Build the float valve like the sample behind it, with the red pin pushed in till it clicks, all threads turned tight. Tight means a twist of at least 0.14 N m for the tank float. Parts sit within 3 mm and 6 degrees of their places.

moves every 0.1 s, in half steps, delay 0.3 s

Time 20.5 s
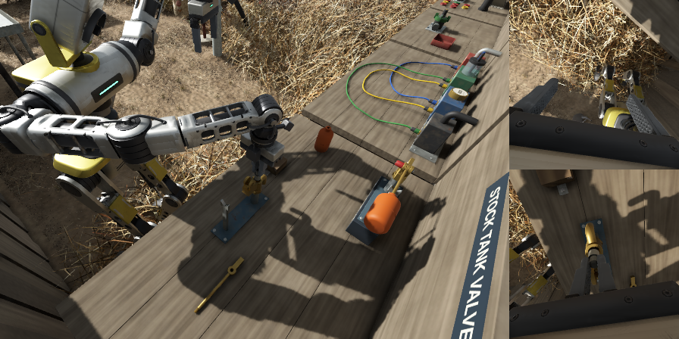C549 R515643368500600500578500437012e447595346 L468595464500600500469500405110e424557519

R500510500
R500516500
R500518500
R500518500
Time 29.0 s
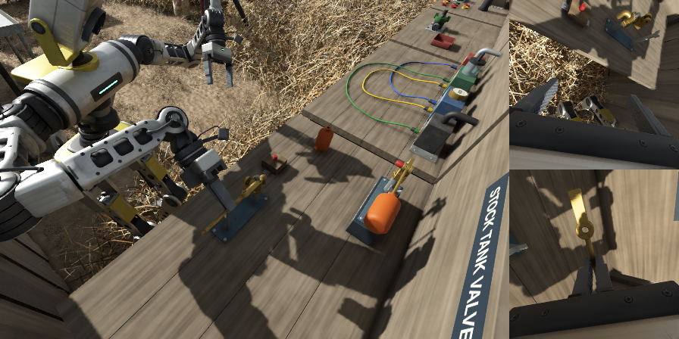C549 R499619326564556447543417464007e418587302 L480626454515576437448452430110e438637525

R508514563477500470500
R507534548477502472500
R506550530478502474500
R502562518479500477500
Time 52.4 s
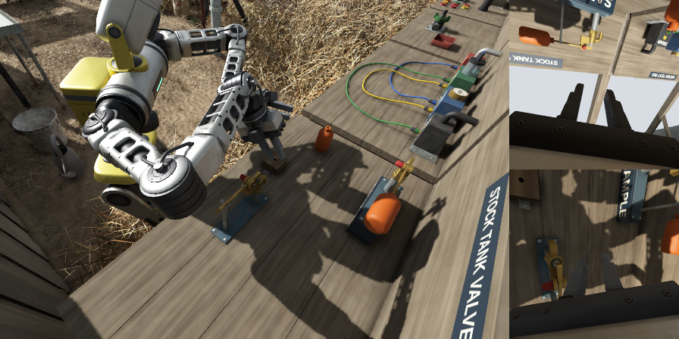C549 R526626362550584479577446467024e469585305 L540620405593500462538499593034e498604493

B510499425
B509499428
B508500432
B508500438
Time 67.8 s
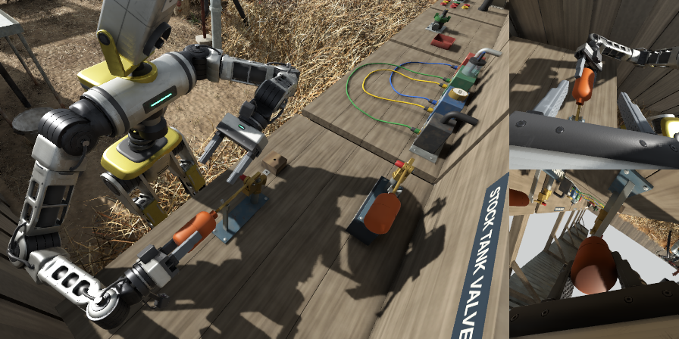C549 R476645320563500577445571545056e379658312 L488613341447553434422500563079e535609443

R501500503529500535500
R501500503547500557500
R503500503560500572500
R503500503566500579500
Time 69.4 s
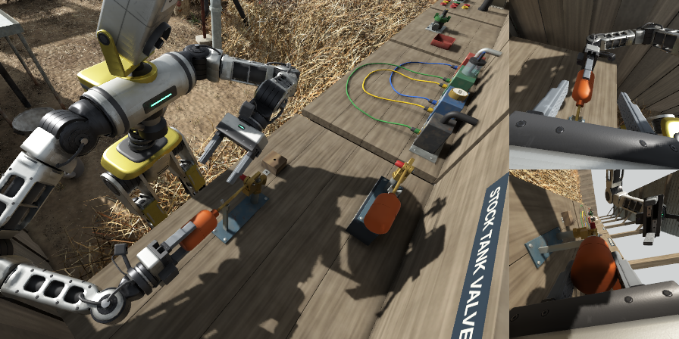C549 R477645320563500577511401491055e373632296 L488613341447553434422500563079e535609443

R501500503565500581500
R501500503567500582500
R503500503567500582500
R503498503565500581500
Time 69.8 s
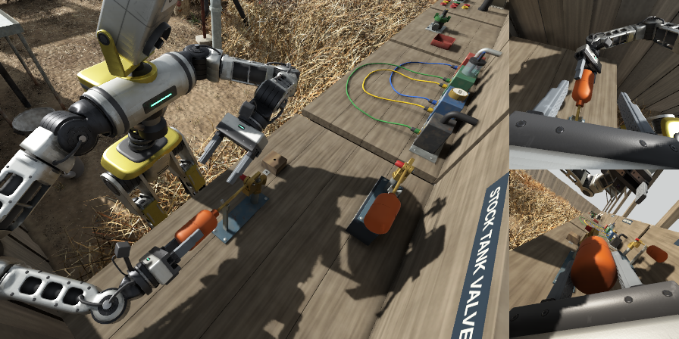C549 R477645321563500578567449446055e374627293 L488613341447553434422500563079e535609443

R503498503565500581500
R503500503566500579500
R503500503566500579500
R503500503565500581500
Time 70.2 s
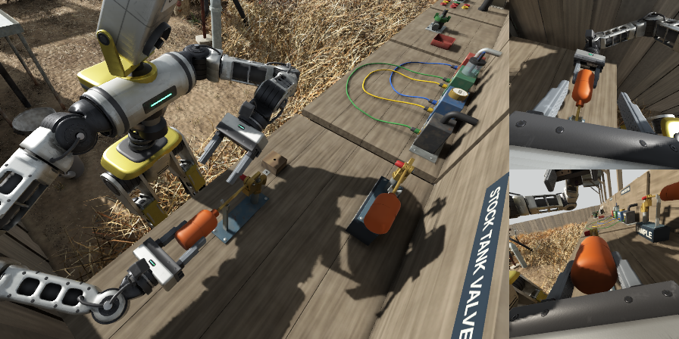C549 R477645321563500578577516438055e375624292 L488613341447553434422500563079e535609443

R503500503564500578500
R503500503553500563500
R502500501536500546500
R501500498520500525500
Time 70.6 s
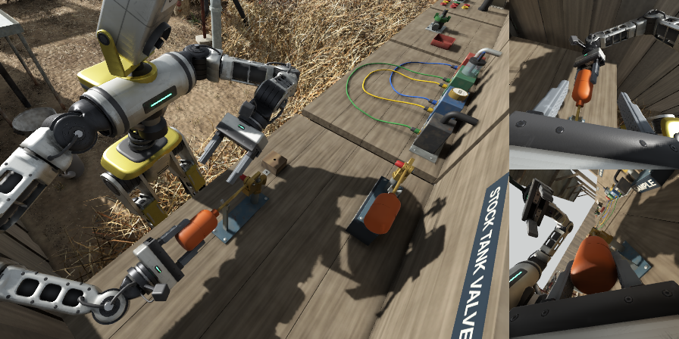C549 R477645321563500578546581463055e375622291 L488613341447553434422500563079e535609443

R497500497
hold
R499500497
hold
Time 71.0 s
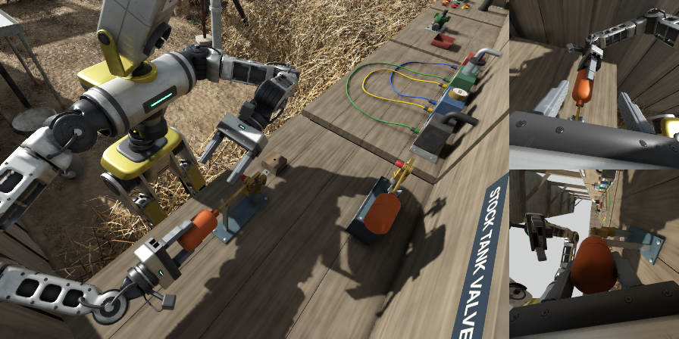C549 R477645321563500578527594479055e375621291 L488613341447553434422500563079e535609443

hold
R499500497485502483512
R499500497468502462500
R499500497451500443500
R501500498438500427500
R500500500433500418500
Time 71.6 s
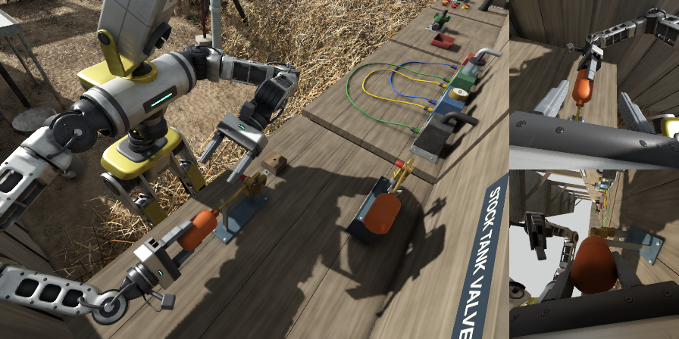C549 R476645320563500578535589471067e375621291 L488613341447553434422500563079e535609443

R500500500433500418500
R500500500433500418500
R500500500433500418500
R502500501433500418500
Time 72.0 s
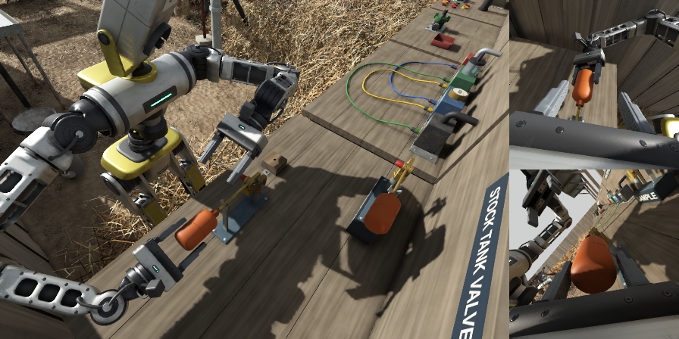C549 R476645320563500578572536441067e374623292 L488613341447553434422500563079e535609443

R502500501431500418500
R500500500431500418500
R499500502433500418500
R500500500433500418500
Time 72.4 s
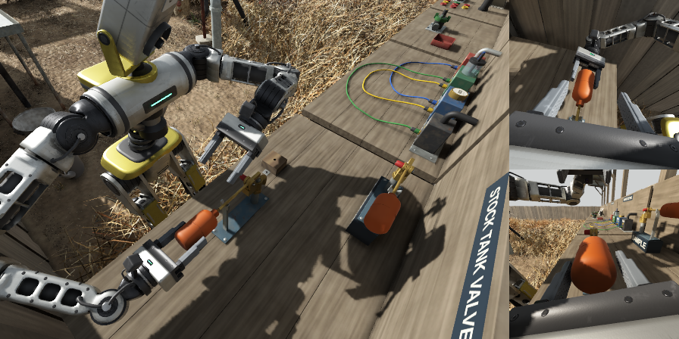C549 R477645320563500578570457443067e374626293 L488613341447553434422500563079e535609443

R500500500433500418500
R500500500433500418500
R500498500433500418500
R502500501433500418500e499526513
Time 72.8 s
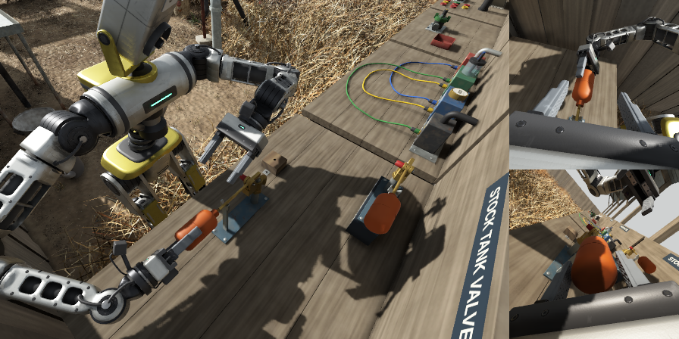C549 R477645320563500577524405481067e373631295 L488613341447553434422500563079e535609443

R501500503433500418500
R500500500433500418500
R500500500433500418500
R500500500433500418500
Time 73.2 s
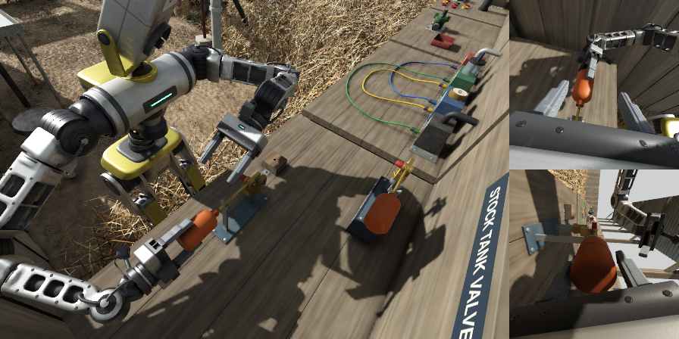C549 R477645320563500577463412530067e373637298 L488613341447553434422500563079e535609443

R499500502433500418500
R499500502433500418500
R500500500433500418500
R500500500433500418500
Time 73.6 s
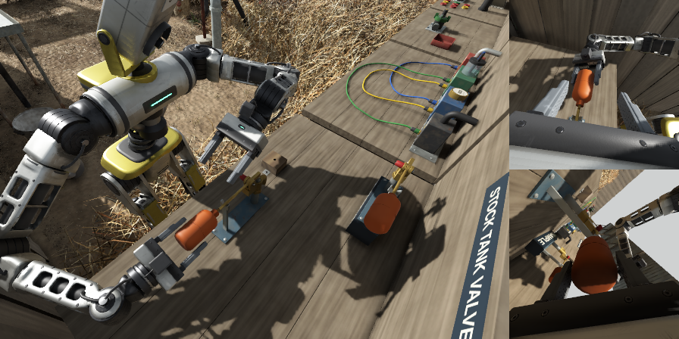C549 R477645320563500578423485562067e375647304 L488613341447553434422500563079e535609443

R502500501434500421500
R501500503445500436500
R499500502465500457484
R500500500496500494500e499498497
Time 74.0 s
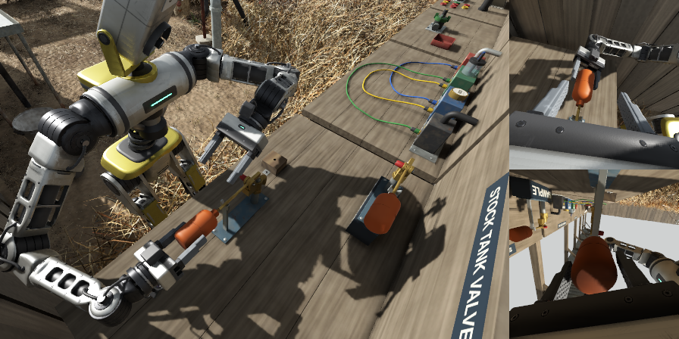C549 R477645320563500578439561550067e379657310 L488613341447553434422500563079e535609443

R500500500523500528500
R500500500547500557500
R500500500561500575495
R500500500567500582500
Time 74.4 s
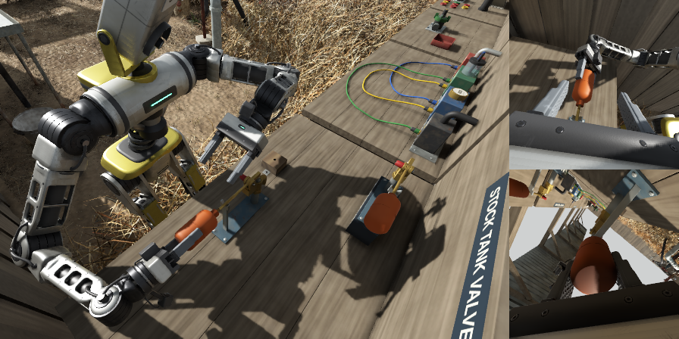C549 R477645321563500578444569546056e379657311 L488613341447553434422500563079e535609443

R500500500567500582500
R500500500567500582500
R500500500567500582500
R500500500567500582500
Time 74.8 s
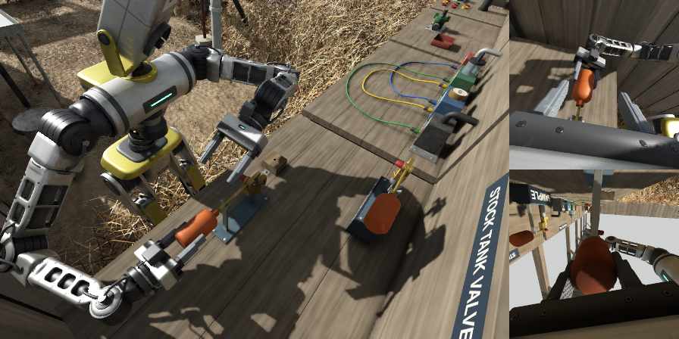C549 R477645321563500578423509563055e375649305 L488613341447553434422500563079e535609443

R500500500567500582500
R500500500567500582500
R500500500567500582500
R500500500567500582500
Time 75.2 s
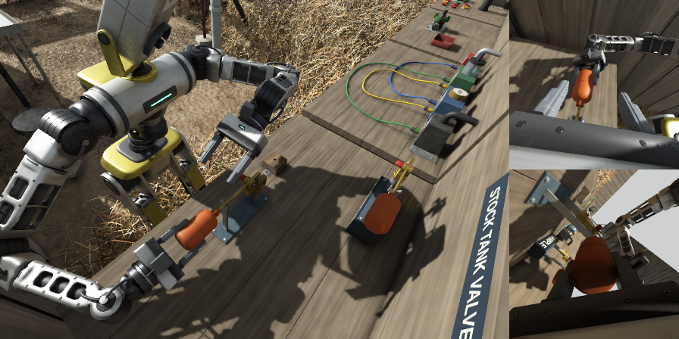C549 R477645321563500577442434547055e373640299 L488613341447553434422500563079e535609443

R500500500567500582500
R500500500567500582500
R500500500567500582500
R500500500567500582500
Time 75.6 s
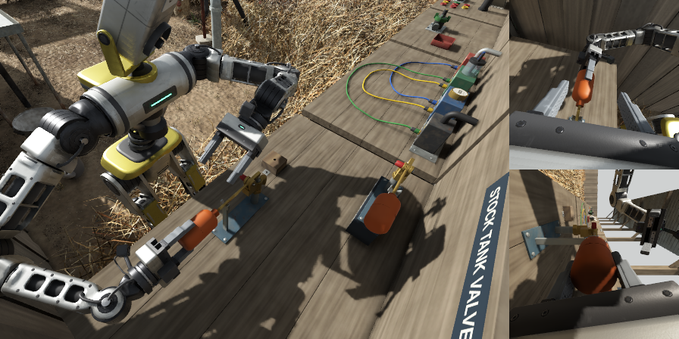C549 R477645321563500577498400502055e373632295 L488613341447553434422500563079e535609443

R500500500567500582500
R500500500567500582500
R500500500569500582500
R500500500569500582500
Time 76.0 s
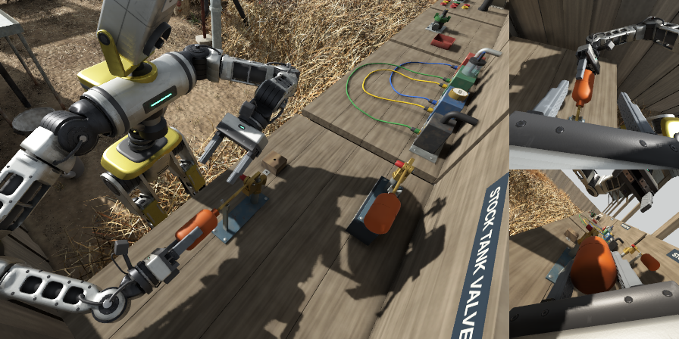C549 R477645321563500578555429455055e374627293 L488613341447553434422500563079e535609443

R500500500567500582500
R500500500567500582500
R500500500567500582500
R500500500567500582500
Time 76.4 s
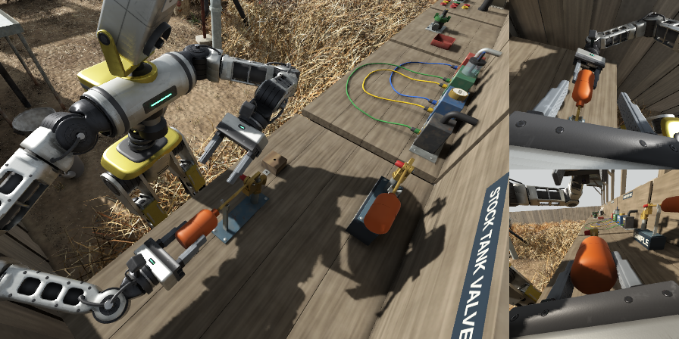C549 R477645321563500578578503437055e375624292 L488613341447553434422500563079e535609443

R500500500565500581500
R500500500554500566500
R500500500538500547500
R500500500520500525500
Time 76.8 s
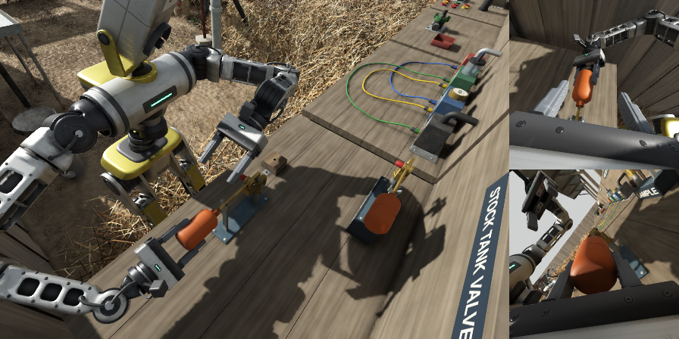C549 R477645321563500578552575458055e375622291 L488613341447553434422500563079e535609443

hold
hold
R500500500486500482511
R500500500468500462500
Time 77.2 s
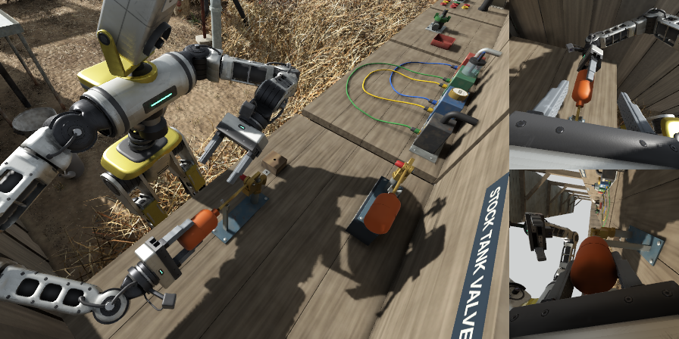C549 R477645321563500578526594479055e375621291 L488613341447553434422500563079e535609443

R500500500451500443500
R500500500438500427500
R500500500435500419500
R500500500433500418500
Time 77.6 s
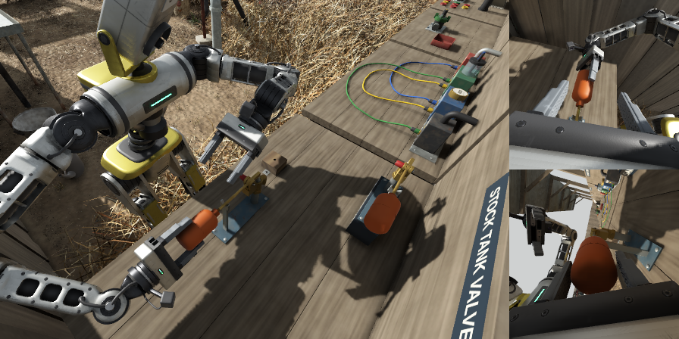C549 R477645321563500578544582464066e375622291 L488613341447553434422500563079e535609443

R501502498431500418500
R500500500431500418500
R500500500433500418500
R500500500433500418500
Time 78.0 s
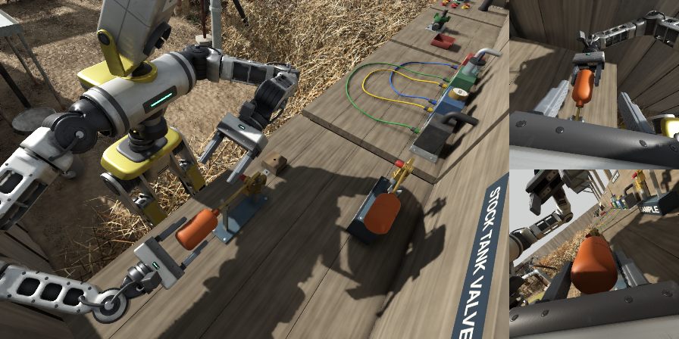C549 R477645321563501578576517438066e375624292 L488613341447553434422500563079e535609443

R500500500433500418500
R500500500433500418500
R500500500433500418500
R500500500433500418500
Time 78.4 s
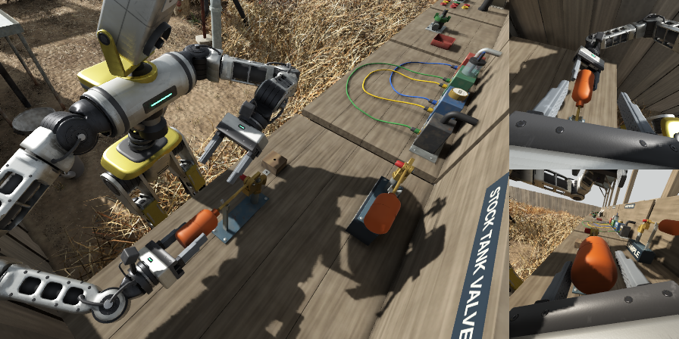C549 R477645321563501578562440450066e374627293 L488613341447553434422500563079e535609443

R500500500433500418500e499520508
R500500500433500418500
R500498500433500418500
R500498500431500418500
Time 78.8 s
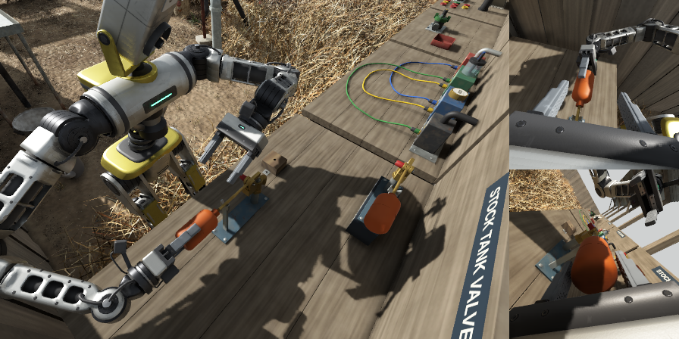C549 R477645321563500577501400500066e373632295 L488613341447553434422500563079e535609443

R499500502431500418500
R499500502433500418500
R500500500433500418500
R500500500433500418500
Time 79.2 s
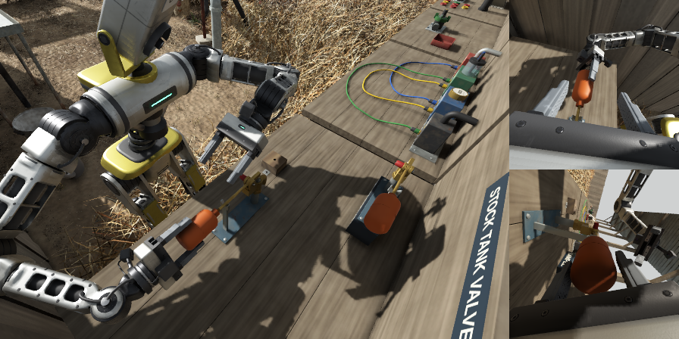C549 R477645321563500577450424542066e373639299 L488613341447553434422500563079e535609443

R500500500433500418500
R500500500433498418500
R500502500433498418500e518538524
R502500501436500422500
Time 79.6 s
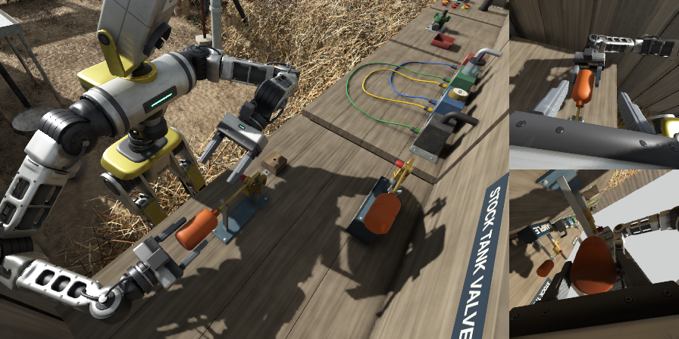C549 R477645321564500577423495564066e375649305 L488613341447553434422500563079e535609443

R502500501447500437500
R500500500465500458484
R500500500494500493500
R499500502523500528500
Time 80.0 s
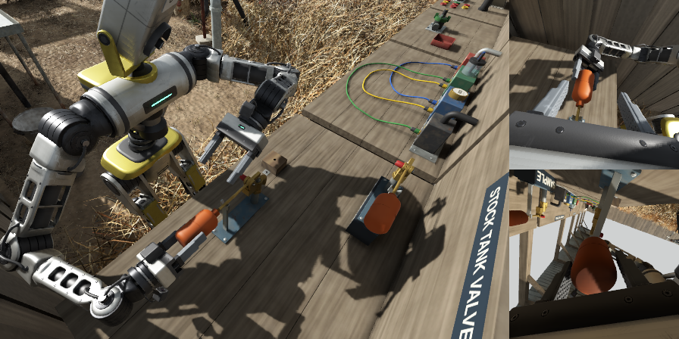C549 R477645321563500578442567547066e379657311 L488613341447553434422500563079e535610443

R499500502547500557500
R500500500562500573500
R500500500567500582500
R500500500567500582500
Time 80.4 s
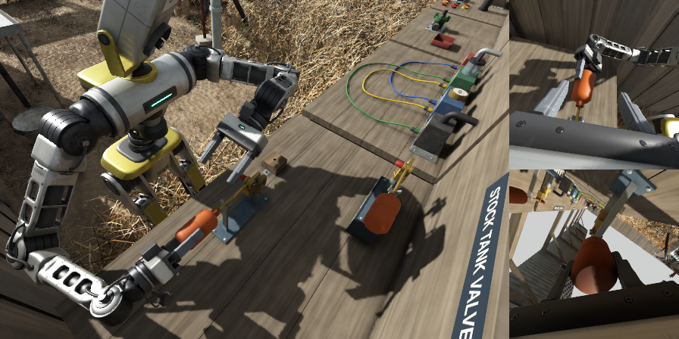C549 R477645321563500578436556552056e378655309 L488613341447553434422500563079e535609443

R500500500567500582500
R500500500567500582500e487450472
R500500500567500582500
R500500500567500582500
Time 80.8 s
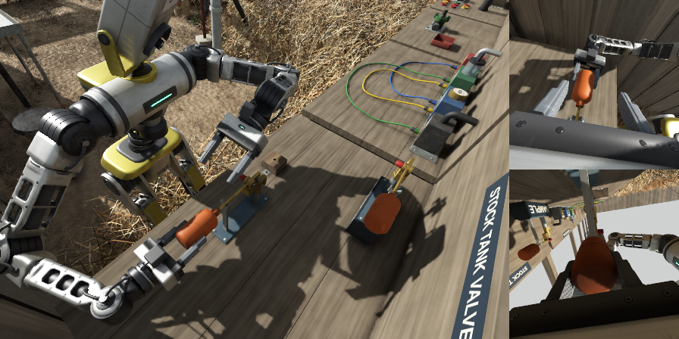C549 R477645321563500578423489562056e375647303 L488613341447553434422500563079e535610443

R500500500567500582500
R500500500566500584500
R500500500566500584500
R500500500567500582500
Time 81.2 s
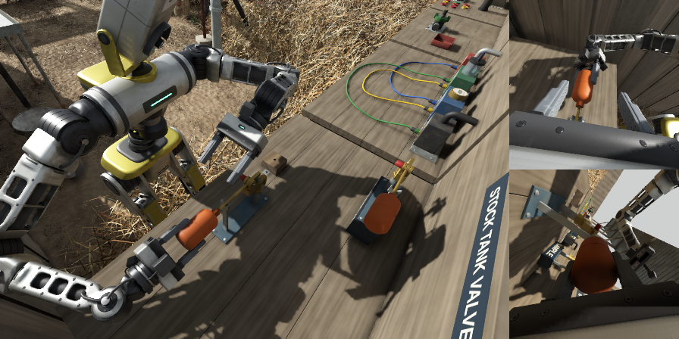C549 R477645321563499578453420537056e373637298 L488613341447553434422500563079e535609443

R502500501567500582500
R502500501567500582500
R500500500567500582500
R500500500566500584500
